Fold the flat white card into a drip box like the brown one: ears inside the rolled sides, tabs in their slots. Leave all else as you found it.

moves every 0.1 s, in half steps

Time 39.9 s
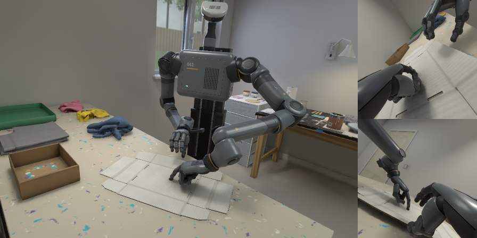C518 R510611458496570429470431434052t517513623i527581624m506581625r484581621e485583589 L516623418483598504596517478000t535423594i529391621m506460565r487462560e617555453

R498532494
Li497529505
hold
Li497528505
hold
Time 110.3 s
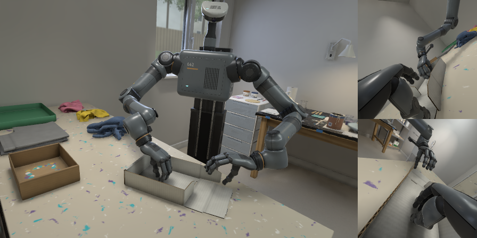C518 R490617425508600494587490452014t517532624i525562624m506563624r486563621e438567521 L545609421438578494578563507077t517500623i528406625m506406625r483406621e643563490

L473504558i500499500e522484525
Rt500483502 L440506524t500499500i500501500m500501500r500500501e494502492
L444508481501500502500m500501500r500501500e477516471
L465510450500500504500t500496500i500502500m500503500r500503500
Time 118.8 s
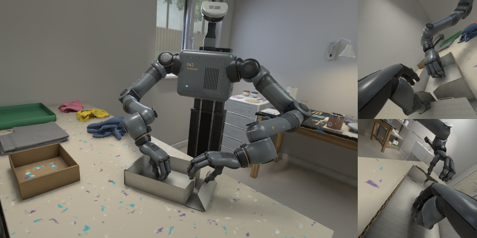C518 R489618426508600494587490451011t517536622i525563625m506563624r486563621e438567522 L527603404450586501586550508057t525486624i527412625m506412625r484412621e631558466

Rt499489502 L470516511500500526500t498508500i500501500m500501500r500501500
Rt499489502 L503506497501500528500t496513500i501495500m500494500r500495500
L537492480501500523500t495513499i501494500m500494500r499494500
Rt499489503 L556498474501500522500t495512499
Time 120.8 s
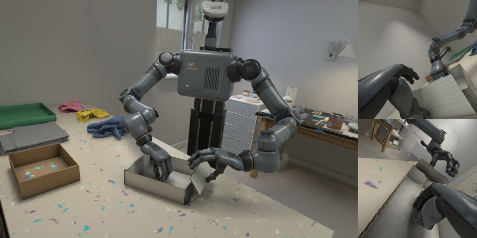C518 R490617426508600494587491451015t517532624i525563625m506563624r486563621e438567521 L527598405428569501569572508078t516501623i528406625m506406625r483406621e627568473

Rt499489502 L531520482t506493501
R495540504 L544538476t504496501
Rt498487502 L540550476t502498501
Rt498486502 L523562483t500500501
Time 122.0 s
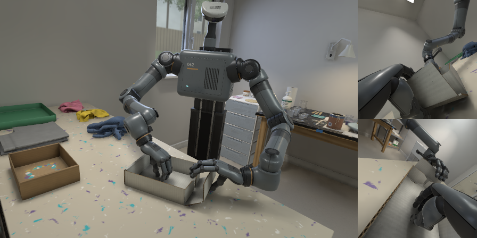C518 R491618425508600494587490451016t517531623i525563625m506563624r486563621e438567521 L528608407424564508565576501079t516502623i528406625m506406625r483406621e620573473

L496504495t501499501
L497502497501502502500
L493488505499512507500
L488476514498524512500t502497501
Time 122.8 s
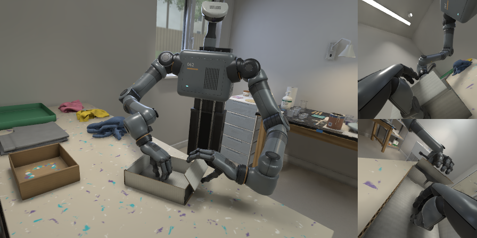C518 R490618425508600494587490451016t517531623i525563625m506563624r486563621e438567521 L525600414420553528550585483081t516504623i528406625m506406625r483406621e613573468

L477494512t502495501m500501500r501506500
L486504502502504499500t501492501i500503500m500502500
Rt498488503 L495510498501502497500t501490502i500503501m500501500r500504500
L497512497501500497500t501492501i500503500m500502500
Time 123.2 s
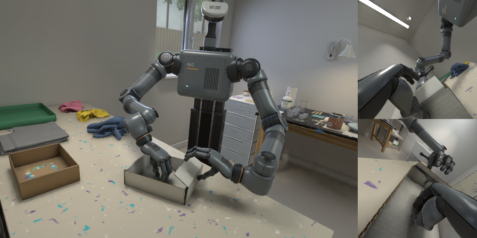C518 R490618425508600494587490451015t517531623i525563625m506563624r486563621e438567521 L523600416421553531549585480075t515501624i528409625m506408625r484412621e610573466

L494512496501500497500r500502500
L494512496500500496500r500501500
L494512496t502495500i500501500m500502500r500502500
L496514495500498496500i500502500
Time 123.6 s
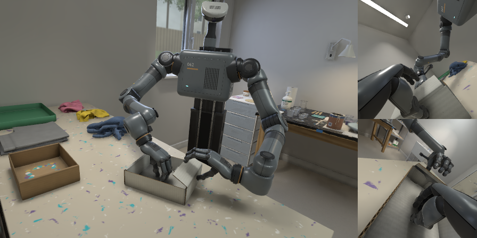C518 R490617426508600494587490451015t517532624i525563625m506563624r486563621e438567521 L522601416422555530551584480069t516496624i527411625m506410625r484414621e610573466

L494514496499500494500t502496500m500502500r500502500
Rt498487501 L495514498499500494500t501496500i500503500m500503500r500503500
L494514496499500492500t501496500i500503500m500503500r500503500e509492496
L494514496497498488500t501496500i500503500m500503500r500503500
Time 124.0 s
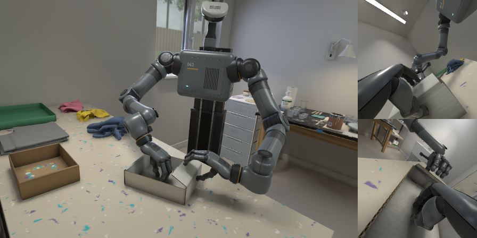C518 R490618426508600494587490451015t517531623i525563625m506563624r486563621e438567521 L522603416425560529556580478062t516492624i527415625m506413625r484417621e611572465

Rt498487502 L494514496495498483500t501495500i500504500m500503500r500504500
L492516497492500477500t501496500i500504500m500504500r500504500
L492516497490500472500t501495500i500504500m500504500r500504500
L492516497488500468500t500495500i500504500m500504500r500504500
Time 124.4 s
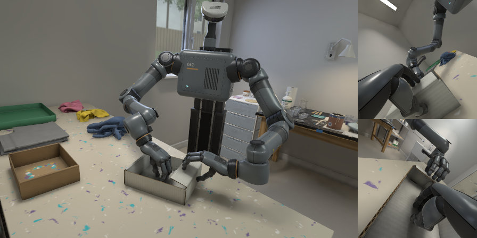C518 R490618426508600494587490451015t517531623i525563625m506563624r486563621e438567521 L522606416438574524569567473053t517488624i527419625m506417625r485421621e615569464

L492518497489500465500i500504500m500504500r500504500
L493516494490500467500t500495499i500505499m500505499r500504500
L496512495493500479500i500505499m500505499r500504500
Lt500495500i500505500m500504500r500504500
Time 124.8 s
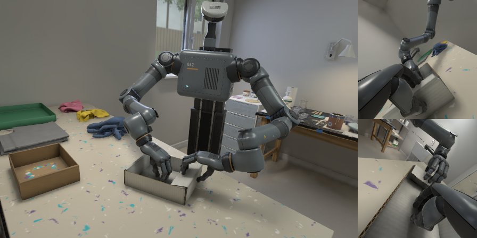C518 R490618426508600494587490451015t517531623i525563625m506563624r486563621e438567521 L522608417453586519580550469045t517484623i526423624m506422624r485426621e618565462

Lt500495500m500503500
Lt500495500i500503500m500503500r500503500
Rt498488503 Lt501494500i500504500m500503500r500503500
Lt501494499m500503500r500503500
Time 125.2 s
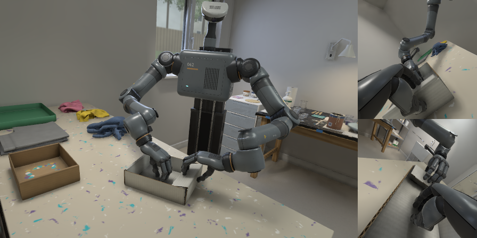C518 R490618426508600494587490451015t517531623i525563625m506563624r486563621e438567521 L522608416453586518580550468042t517483624i526425625m506424624r485428621e618565462

Lt501493499
L495510493498500494500
L495518493493500479500
L496522495493500473500m500502500
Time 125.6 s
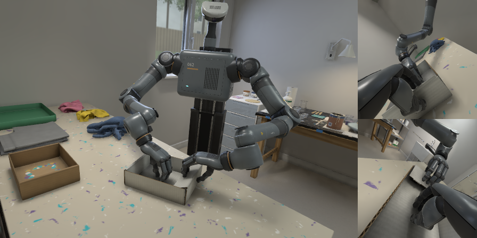C518 R490618426508600494587490451015t517532623i525563625m506563624r486563621e438567521 L522610416461591515585542467036t517479623i526427625m506426624r485430621e618564461

L496520495493500479500t500496500i500504500m500504500r500502499
L498514494497498488500i500504499
Rt499487502 L498510494499498492500t499497500i500504499m500503500
Lt499496500i500504500m500503500
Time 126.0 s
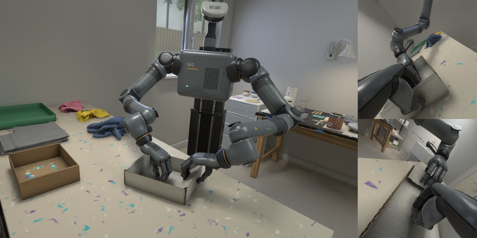C518 R490618426508600494587490451015t517532623i525563625m506563624r486563621e438567521 L522612416469594512588533466030t517477623i526431624m506430624r485431620e619562459

Rt499486502 L496510495498500496500i500503500
Lt500495500e502492495
L497508497501500497500t500494499i500504499m500503499
L497508497500500496500t501493498i500505499m500504499
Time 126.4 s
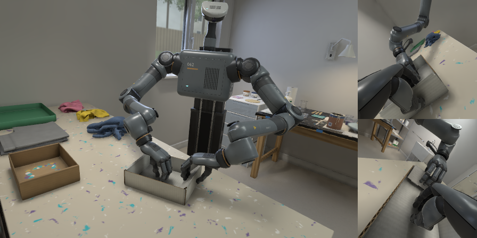C518 R490618425508600494587490451016t517531623i525563625m506563624r486563621e438567521 L522612416471595511589531466026t516475623i525432624m506432624r485432620e619560458

L497510497t501492498i500505499
L497512497500502496500t501491498i500505499
L498516496499502494500t501491498m500503499
L498520496499500492500t501491498i500505499m500503499
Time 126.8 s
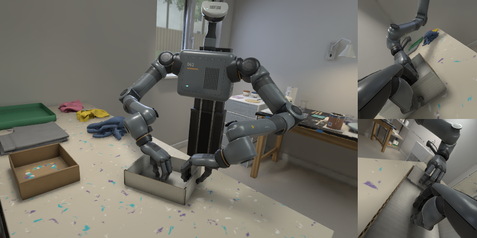C518 R490618425508600494587490451016t517531623i525563625m506563624r486563621e438567521 L523613416475596510590527465020t516471622i525435624m506434624r485432620e619560458

L498522496499500492500t501491498i500506499m500504499
L500524496497500488500
L502526495495500483500t502491498i500507498m500504499r500501500
Rt499487503 L502526495497500482500t502491498i500508498
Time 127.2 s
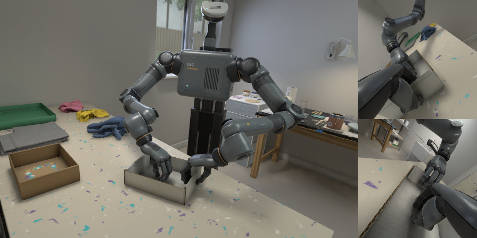C518 R490618426508600494587490451015t517532623i525563625m506563624r486563621e438567521 L523615416484599505592517464016t516468621i525436624m506435623r486432620e619559457

Lm500505499
L502520495500500496500t501491498i500508498m500505499r500501500
Lt501489498i500509498m500505499
hold
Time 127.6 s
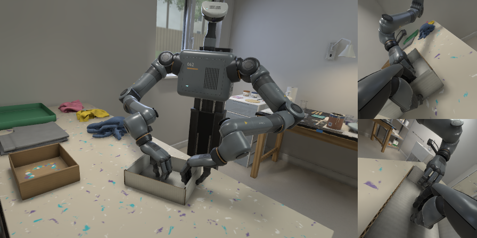C518 R490617426508599494587490451015t517532624i525563625m506563624r486563621e438567521 L523615416486599504592514464013t516466621i525437624m506436623r486433620e618558456

Rt499486502 L499518494t502488497i499510498m500506499r500501500
Lt502487496i499511497m500507498r500502500
R493530503t499485502 L499516494t502485495i499512496m500508498
R493508503 L498512494
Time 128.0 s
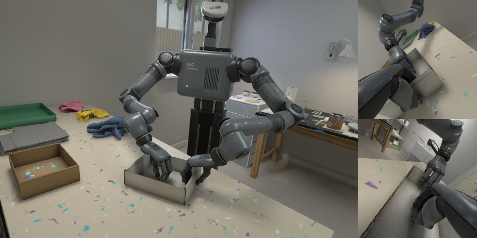C518 R490617426508600495587490452015t516532624i525563625m506563624r486563621e438567522 L524615416487599505592514464011t516465621i525438624m506437623r486435620e618558456

R499480494504502500500 L498510496t502483495i499513496m500508498r500502500
R511452480507502510500t500488501
R527434462511504519500t501503499 Lt502481494i499514496m500508497r500502500
R541438449516506526500t501511498 L501510497t503480492i499514495m500508496r500502500
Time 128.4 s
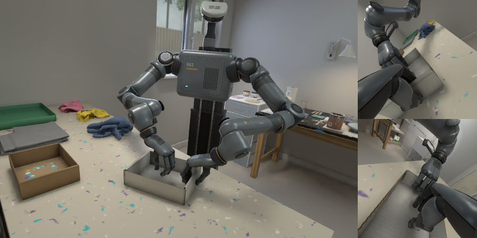C518 R494607421498600502586502449026t516521625i525563625m506563624r486563621e439563515 L523615416487599505592514464010t516465622i525439624m506438624r486437620e619558456

R548444440517506530500t501511498
R551448437518506531500 Lt503478491i499515494m500509496r500503499
R553460440515506529500
R556482448509504520500 Lt503477491i499516494r500503499
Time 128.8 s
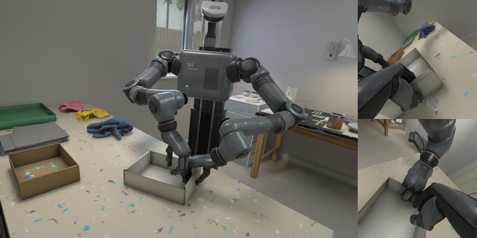C518 R504597408478596515581527447017t517530624i525562625m506563624r486563621e452551493 L524615416487599505592514464009t516464621i525439624m506439623r486438620e619558456

R556504458504502509500t500501500
R547520469502500504500 Lt503476490i499517493m500510496
R526530480
R506536493
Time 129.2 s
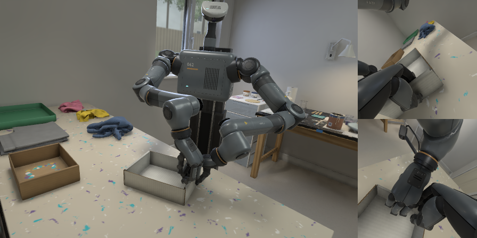C518 R512601403475595517580530448016t517530624i525562625m506562624r486563621e465547485 L524615416487599505592514464008t516464621i525440624m506439624r486438620e618558456

R496530500
R494522502
Rm500503502 Lr500503499
Ri500505501m500504502
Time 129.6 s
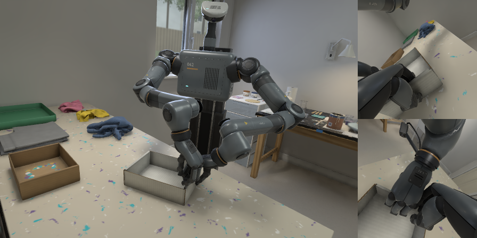C518 R512602402476596515580529447012t517530624i525559624m506559623r486563621e465548485 L524616415487599505592514464005t516462621i525441623m506440623r486439620e618558456

Rm500506503
Ri501507502 Lt504479491r500503499
Ri501508502m500507504
Rm500508504
Ri501509502m500508504
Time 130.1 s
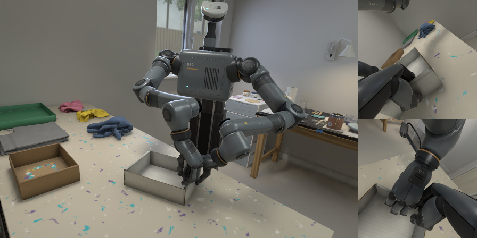C518 R512602403476596515580529447013t517530624i525560624m506560623r486563621e465548486 L524616415487599505592513464005t516462621i525442623m506441623r486439620e618558456

R494522501m500509504 Lt503485495i500510496m500506497
R490530502i501509502 Lt502492498i500506498m500504498r500501500
R488538503i501510503m500510504 Lt502498500i500503499m500502499
R486544504 Lt502500500i500502499
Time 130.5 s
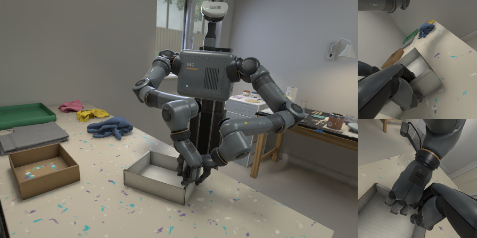C518 R512602403476596514580527447013t517530624i525560624m506560623r486563621e464549486 L524616416487599504592513464006t516464621i525442623m506441623r486440620e618558456

R485546505i501511503m500511504 Lt502501501i500501500m500501500r500499501
Ri501512502m500512504 Lt501498500i500502500m500502500
R488540503i501513502m500512505 Li500501500m500501500
Rm500513505 Lt499497500m500500501
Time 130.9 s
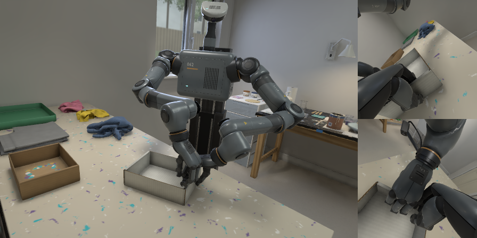C518 R511603403477596513581526447014t517530624i525560624m506560624r486563621e464549487 L524616416487599505592514464007t516466623i524443623m506442623r486439621e618558456

Ri501513502
Ri501514502m500514505
Lt502496499
R492534501i501514503m500514505 Lt503489497i500504499m500503499r500501500
R496520500i501514503m500514505 Lt504478492i499511497m500506498r500503499
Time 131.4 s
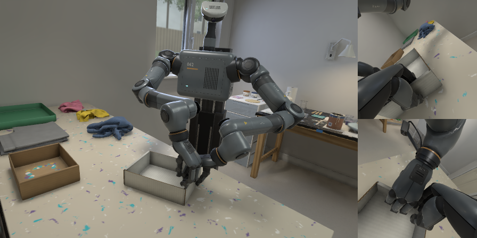C518 R511603403477596513581527447015t517530624i525562624m506561624r486563621e463549487 L524616416487599505592514464007t516466623i524443623m506442624r486439621e618558456

R499504498m500514505 Lt505468485i499516493m500509496r500504499
R505488496 Lr500504499
R502468499502502499500t500499500i501509500m500510502r500501500 Lt505469485i499516493m500508497
R491446510497502493500i500505500m500505500 Lr500502499
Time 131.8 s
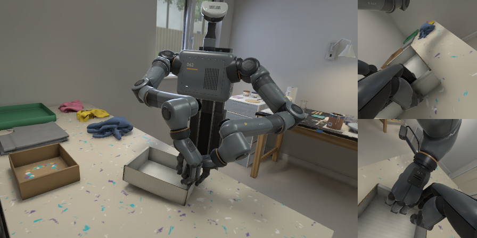C518 R512599403476596515580528447027t517530624i526573627m506574629r486563621e463548486 L523616415487599505592514464003t516463622i524444623m506443623r486443620e618558456

R473444523489504485500t500496500i500500499m500498498r500504500e435508530 Lt503475489i499514494m500507497
R458458533483504477500i499494499m500493497 Lt502481492i499512495m500506497r500502499
R448470542481506471500t500494500i500495499m500495497r500505500 L500502500t501489497i499507498m500504499r500501500
R447474543478506470500i500497499r500504500 Lt500499500i500501500m500501500r500500501
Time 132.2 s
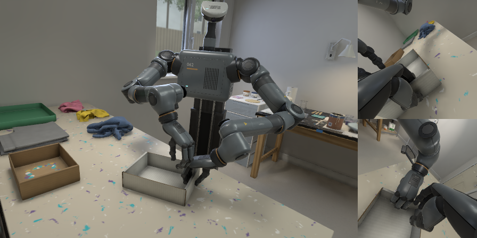C518 R505589409492600504581509442028t517526624i526571625m506570626r486567621e448553497 L523616415487599505592514464004t516464622i524443624m506443624r486442620e618558456

R448474542478506470500t500495500i500501499m500502499r500505500 Lt500501500i500499500m500499500r500499500
R449474544480506469500t500496500i500502500r500504500 L502502499i500498500m500498500r500498500
R448474542480508469500t500496500i500503500m500504500r500504500 Lt500499499i500500499m500500499r500500499
R448476542478508470500t500496500i500504500m500504500r500504500 L500500500i500500499m500500499r500499500
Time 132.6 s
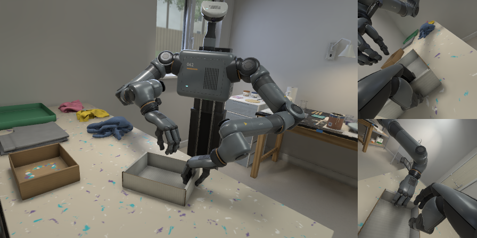C518 R494583418513598487577481439035t517521624i526572625m506572625r485573621e436561517 L523616415487599505592514464008t516465622i525441624m506441624r486441620e618558456

R448476542478506470500i500504500m500504500 Lt500505500i500495500m500494500r500495500
R448476542478506470500t500495500i500505500m500505500r500504500 L500498500t501511500i501489500m500488500r499490501
R450478541478506468500m500503500 L502488499t501509501i501492501m500492501r499493500
R450478541478506468500t500494500i500505500m500505500r500505500 L502466499t500508501i501493500m500493500r499493500
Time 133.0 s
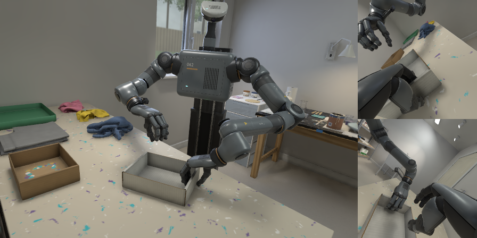C518 R484577426533589469567455441045t517516624i526577625m506578625r485577621e432567538 L523615415487599505592514464025t517473622i525432624m506432624r486433621e619558456

R458482533483506475500t500496500 L500444500m500497500
R479492516 L498428501i500498500m500498500
L506428499502498504500t500503500i500497500m500497500r500497500
R501500497 L521442498504492514500
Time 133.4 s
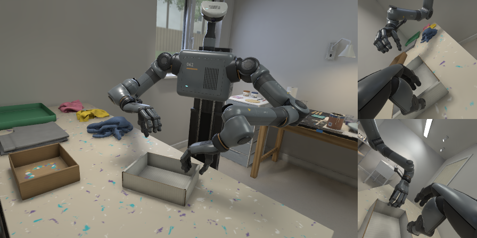C518 R479575431541582460560443444052t517513624i527581625m506581625r484581621e432569547 L523601416486599505592515465032t517477623i526429624m506429624r485429621e622553455

L532458499505488522500t500505500i500495500m500495500r500495500
R503500501 L536468502506488524500m500497500
L534472503504488524500t500505500i500495500m500496500r500495500
L531474502504486524500m500497500
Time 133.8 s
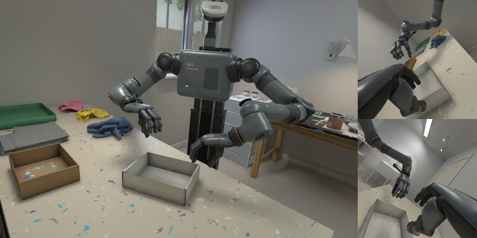C518 R479575431541582461560443443052t517513624i527581625m506581625r484581621e432569547 L530592416469595506591532474042t516482623i526424624m506424624r485424621e631553462

L533474501506486524500t500505500i500496500m500496500r500496500
L533474501507486525500i500497500m500496500r500496500
L533476501507486525500t500504500i500496500m500496500r500496500e529504542
L534476503506488524500t500504500i500496500m500496500r500496500
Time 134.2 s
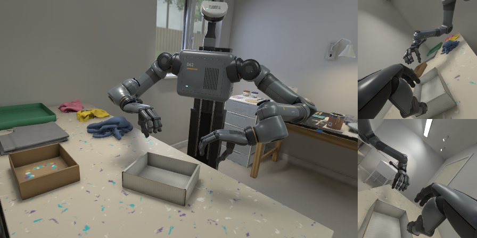C518 R479575430541582461560443443052t517513624i527581625m506581625r484581621e432569547 L536586415451587506586549486051t516487623i527420624m506419624r484419621e639554471

L534474503504488524500t500504500i500496500m500496500r500496500
L531474502504486524500t500505500i500496500m500496500r500496500
L527480501504488520500m500497500
hold
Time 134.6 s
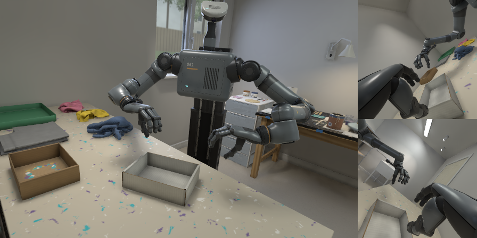C518 R479575431541582461560443443052t517513624i527581625m506581625r484581621e432569547 L543581416437578503577563495061t516492623i527415624m506415624r484415621e643556481

hold
hold
hold
hold
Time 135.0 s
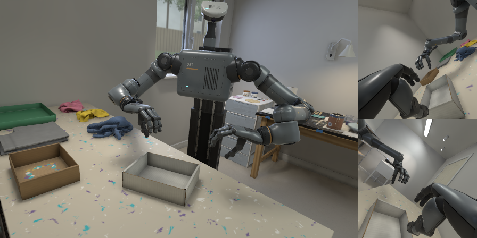C518 R479575430541582461560443443052t517513624i527581625m506581625r484581621e432569547 L543581416436577504577564496062t516493623i527414624m506414624r484414621e643557481

hold
R502498504 L502498504
R504496505 L502496506
L502496506
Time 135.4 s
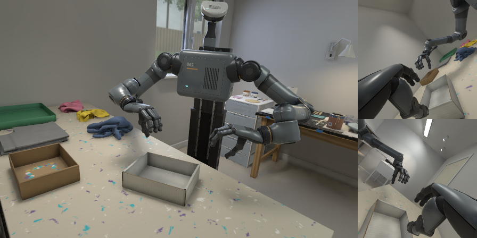C518 R480574431541582461560443443052t517513624i527581625m506581625r484581621e432569547 L543580416436577504577564496062t516493623i527414624m506414624r484414621e644556482

R501498502
hold
hold
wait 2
R501500502
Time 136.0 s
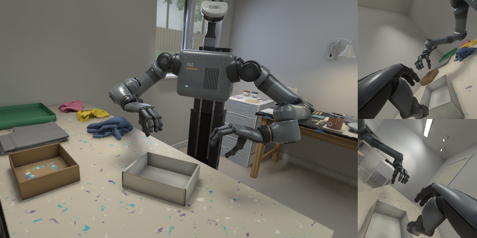C518 R480574431541582461560443443052t517513624i527581625m506581625r484581621e432569547 L543580417436577504577564496062t516493623i527414624m506414624r484414621e644556482

hold
R500500500
hold
hold
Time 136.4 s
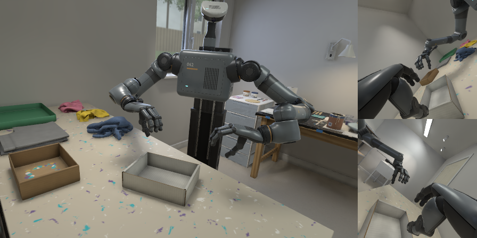C518 R480574431541582461560443443052t517513624i527581625m506581625r484581621e432569547 L543580417436577504577564496062t516493623i527414624m506414624r484414621e644556482

hold
hold
hold
hold
